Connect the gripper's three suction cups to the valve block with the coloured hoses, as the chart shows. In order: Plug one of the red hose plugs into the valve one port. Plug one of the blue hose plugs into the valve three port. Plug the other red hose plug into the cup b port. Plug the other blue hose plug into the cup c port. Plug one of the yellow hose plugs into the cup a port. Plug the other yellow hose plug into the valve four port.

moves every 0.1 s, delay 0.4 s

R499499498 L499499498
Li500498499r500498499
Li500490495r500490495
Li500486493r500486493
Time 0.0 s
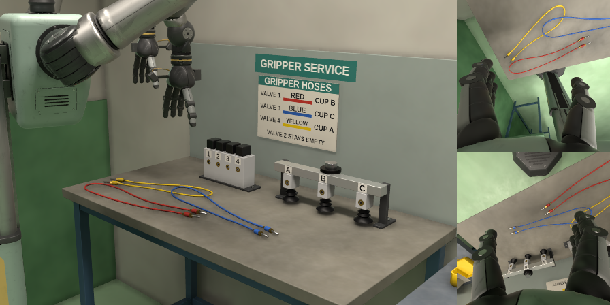C515 R469573644500600501454500589126t500425645i523574647m500574647r477574647e487479574 L433560729500600500545500411126t500576645i523426647m500426647r477426647e360465735

R500500499 Li500480489r500480489
Li500485491r500485491
Li500487491r500487491
Li500491492r500491492
hold
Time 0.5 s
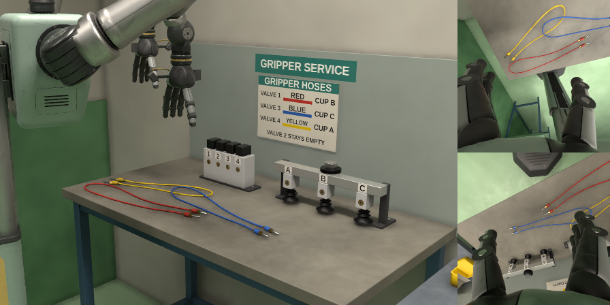C515 R469573643500600501454500589126t500425645i523574647m500574647r477574647e487478574 L433560729500600500545500411126t500576645i523416642m500426647r477416642e360465735

Li500496497r500496497
R502500492 Lt500496500m500504500
R507501481 Lt500493500m500508500e503504504
R515503468 L500500498t500490500m500510500
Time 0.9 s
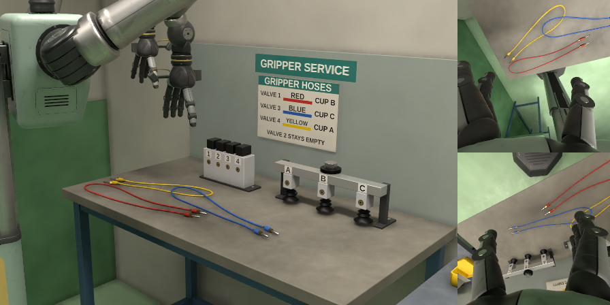C515 R469573644500600501454500589126t500425645i523574647m500574647r477574647e488479575 L433560729500600500545500411126t500576645i523400631m500426647r477400631e360465735

R521505456 Lt500489500m500510500e503507506
R524505449 Lt500491500m500510500
R525505447e494505448 L499500498t500492500m500511500
R525506447e488501449 Lt500494500m500511500
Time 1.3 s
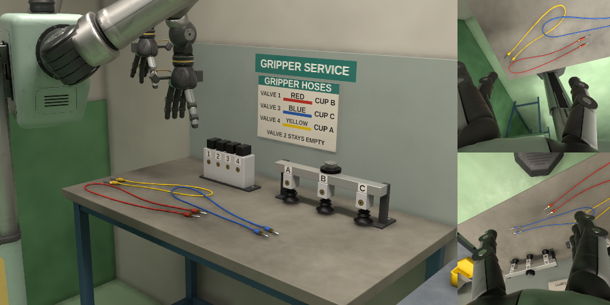C515 R472573639500600501454500589126t500425645i523574647m500574647r477574647e488479571 L433560729500600500545500411121t500571645i523397629m500432647r477397629e360466736

R525506448e488508449 Lt500494500m500511500
R524506448e489517451 L499500499t500494499m500511498
R525506448e487521454 Lt500493499m500511493
R525506450e486521459 L500500499t500492499m500511489
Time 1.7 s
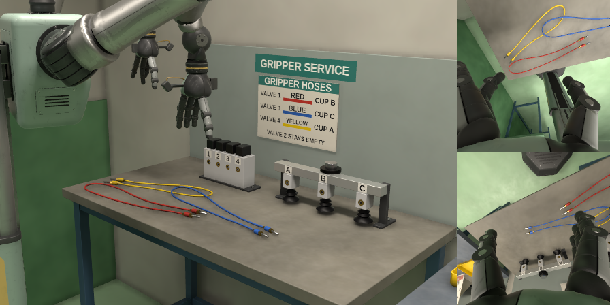C515 R483576617500600501454499589126t500425645i523574647m500574647r477574647e488483548 L433560729500600500545500411097t500560646i523397629m500445647r477397629e360467737

R523505453e486521464 L499500500t500491499m500511486
R518503462e488517474 Lt500491497m500510490
R513502472 L498501500t500491493m500510494
R507500485 Lt500491490m500510498
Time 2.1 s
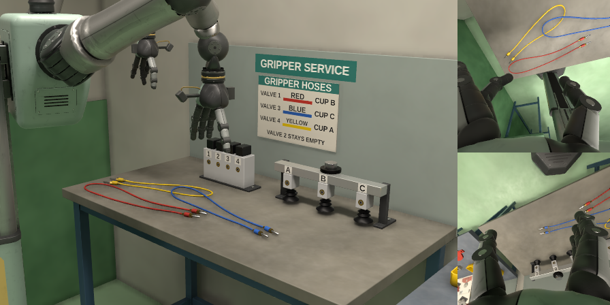C515 R495579594500600501454499589126t500425645i523574647m500574647r477574647e482489525 L433560729500600500545500411076t500553645i523397629m500459643r477397629e360468738

R502500495 Lt500490488m500510500
Lt500490490m500505500
Lt500491493m500505500
Lt500492497
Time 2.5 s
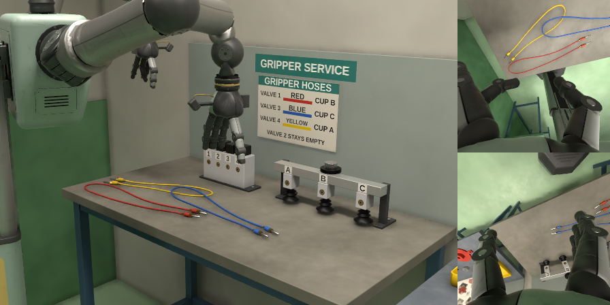C515 R502581578500600501454499589126t500425645i523574647m500574647r477574647e476498512 L433561729500600500545500411053t500543641i523397629m500472631r477397629e360468738

Lt500493500
R498499499 Lt500494501m500501500
R498498499 L497499499t500494500
R498498500 L497499499t500495500
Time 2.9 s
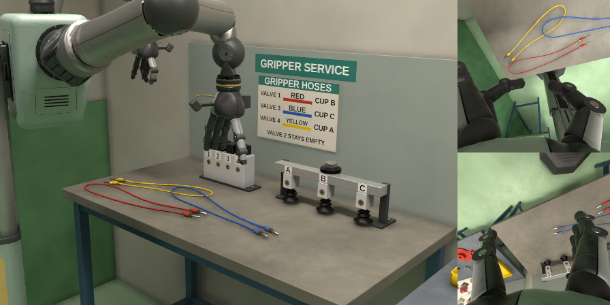C515 R503581578500600501454500589126t500425645i523574647m500574647r477574647e476498511 L433561729500600500545500411033t500531629i523397629m500479631r477397629e360468738

L498499499t500500499m500501499
Lt500498498i500502501m500506497r500502501
Lt500499500i500501500m500499500r500501500
L497501501500499500500t500498500m500501500
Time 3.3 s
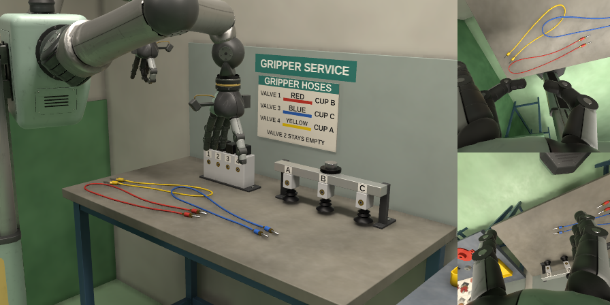C515 R502581578500600501454500589126t500425645i523574647m500574647r477574647e476498511 L433561729500600500545500411025t500524629i523397629m500481631r477397629e360468738

L490509506500496500500i500498499m500497502r500498499
L480519512501491501500i500499500r500499500
R498499500 L470530520501486502500i500499500r500499500
L464537525500483502500m500499500
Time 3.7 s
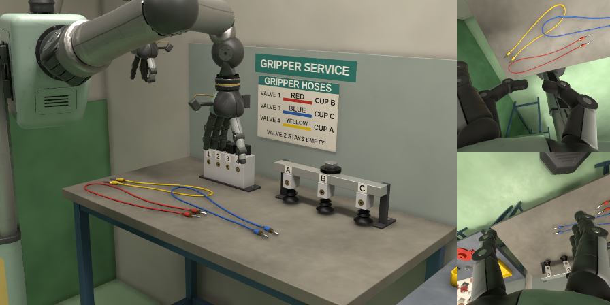C515 R502581578500600501454500589126t500425645i523574647m500574647r477574647e476498511 L433561729500600500545500411021t500522628i523399630m500483629r477399630e360468738

L461541527500482502500
L460541526501481503500e479524512
L460541526501481503500e479524509
L460541526501481503500e476530510
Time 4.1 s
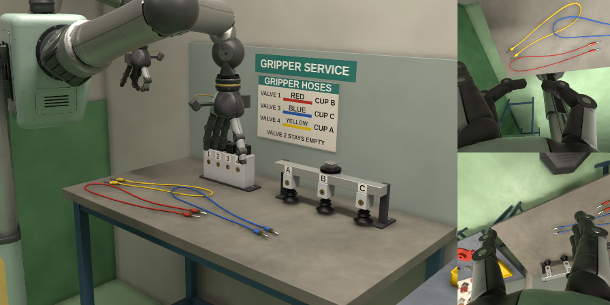C515 R502581578500600501454499589126t500425645i523574647m500574647r477574647e476498511 L423571736498600501559502420022t500521629i523397629m500481631r477397629e355473742

L460541526501481503500e474536510
L460541527501481502500e473542508
L460542527500481503500
L462543524500480503500
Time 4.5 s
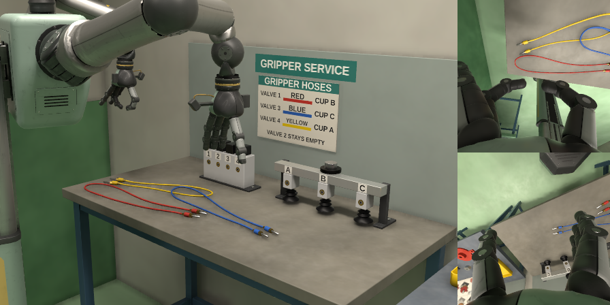C515 R502581578500600501454500589126t500425645i523574647m500574647r477574647e475498511 L406590748494600499580504440022t500521629i523398630m500481631r477398630e344486748

L468546518500476503500
L478545509500474502500
L496535495500478502500
L512523483500482501500
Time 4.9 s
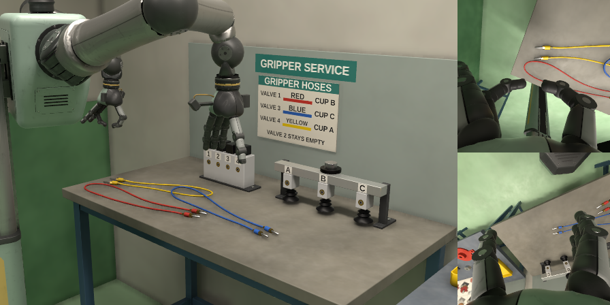C515 R502581578500600501454500589126t500425645i523574647m500574647r477574647e476498511 L389608760491599496594507466022t500521629i523398630m500481631r477398630e332503751

L517518477500484501500e496572497
L518512478501488501500e505549498
L521505480501493500500e513524502
L519503481500494500500e516512504
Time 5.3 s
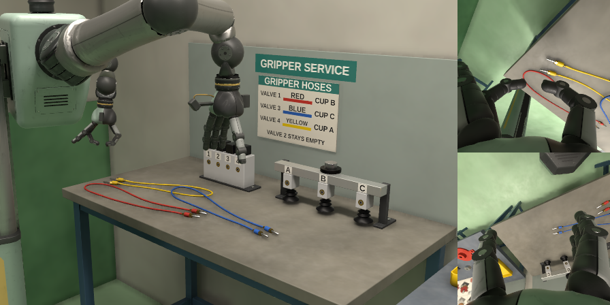C515 R502581578500600501454500589126t500425645i523574647m500574647r477574647e476498511 L384626761490599491599510500022t500521629i523398630m500481631r477398630e329517752

L519502481500494500500e516509504
L519502480500494500500e517509504
L525504475500493500500e523510505
L531505469500491500500e530513505
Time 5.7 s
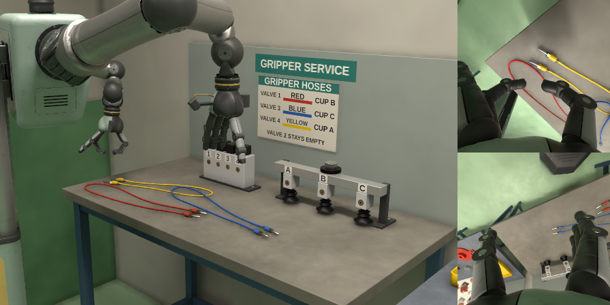C515 R502581578500600501454500589126t500425645i523574647m500574647r477574647e475497511 L392631753491599490598511517022t500521629i523398630m500481631r477398630e329537752

L537505464500489500500e537514505
L541507459500487500500e543517503
L545507456501486500500e549516501
L545507456500486500500e554509499
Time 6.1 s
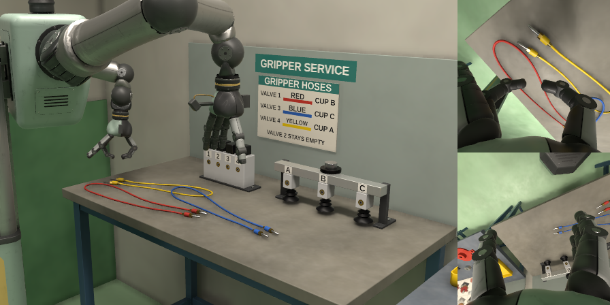C515 R502581578500600501454500589126t500425645i523574647m500574647r477574647e475497511 L402633743492599489596511527022t500521629i523398630m500481631r477398630e338541754

L544507456500487499500e556502497
L544507456500486499500e559497494
L544506457500486500500e561493490
L544506457500486500500e563490485
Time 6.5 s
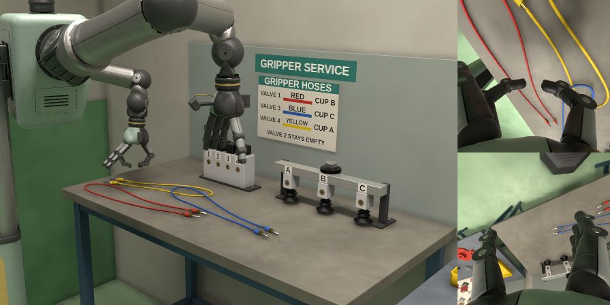C515 R502581578500600501454500589126t500425645i523574647m500574647r477574647e475497511 L421636725494599488588511546022t500521629i523398630m500481631r477398630e356548755

L544507457500486499500e559496479
L544507457500487499500e552507474
L543507457500487499500e548512469
L541507459500487500500
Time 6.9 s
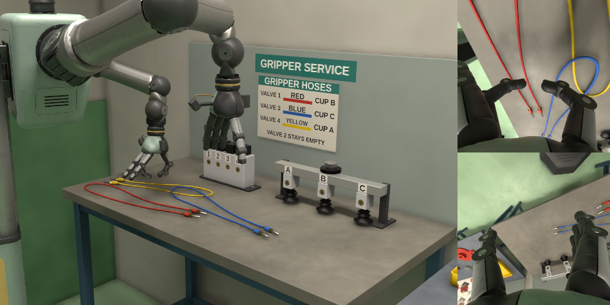C515 R502581578500600501454500589126t500425645i523574647m500574647r477574647e475497511 L441640706497599487577511563022t500521629i523398630m500481631r477398630e382547753

L535505465500489500500
L525504474500492499500
L515502484500495499500
L505500494
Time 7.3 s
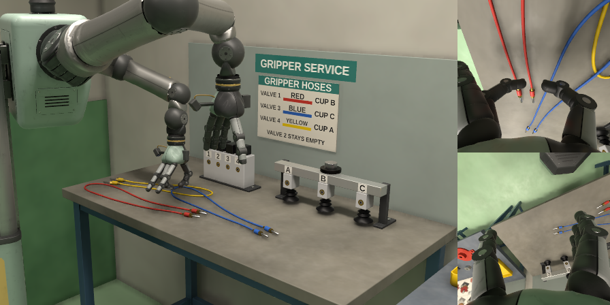C515 R502581578500600501454500589126t500425645i523574647m500574647r477574647e475497511 L461643687500599487562511578022t500521629i523398630m500481631r477398630e406548742

L500499500500499499500
hold
hold
hold
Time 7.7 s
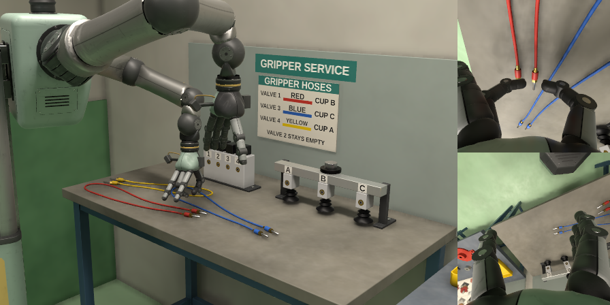C515 R502581578500600501454500589126t500425645i523574647m500574647r477574647e475497511 L472645676501599487553511584022t500521629i523398630m500481631r477398630e418552731

hold
hold
L499499501
hold
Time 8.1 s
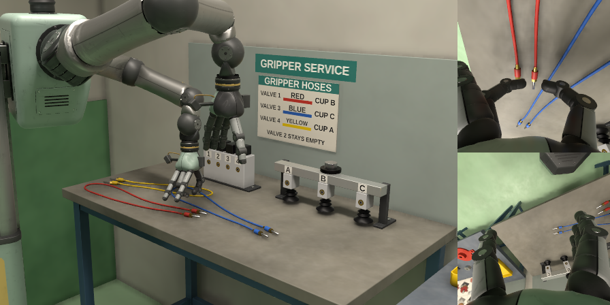C515 R502581578500600501454500589126t500425645i523574647m500574647r477574647e475497511 L472645677501599487553511584022t500521629i523398630m500481631r477398630e418552731

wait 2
L499508500501501499500
L499518499502501498500
L498523498503500498500
L499524498503500498500
L499521498
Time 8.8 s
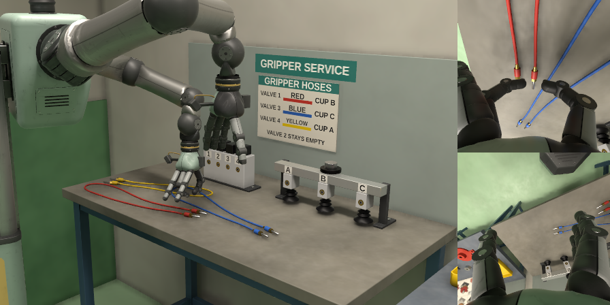C515 R502581578500600501454500589126t500425645i523574647m500574647r477574647e475497511 L472645677501599487553511584022t500521629i523398630m500481631r477398630e418552731

L498516500500500499500t500498500m500502500
L499510501t500495500m500505500
L498507501
L498508500
